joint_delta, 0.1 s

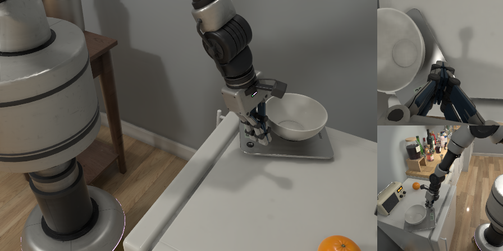R joints 79 53 96 28 12 3, 172 -574 60, 16 -31 -94, -93 26 -25, 0. Torso joints 146. Camera -451 -752 610, 66 39 -64, 51 -86 0

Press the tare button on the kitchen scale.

R501471523490505509540
